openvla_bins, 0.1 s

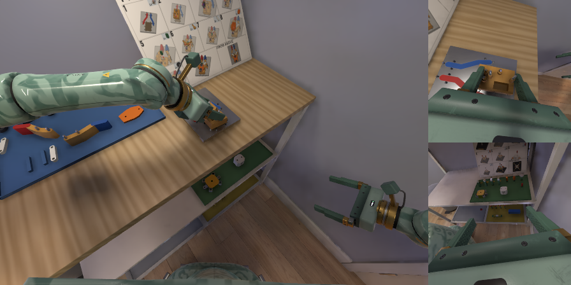R 349 158 545, -64 -16 75, 65 -63 42, 110. L -5 -96 503, 57 6 82, 59 66 -46, 65. Base. Camera 1235, 0 -57 -82

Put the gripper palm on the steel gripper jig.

128 128 128 128 128 128 255 128 128 128 128 128 128 59 128 128 128
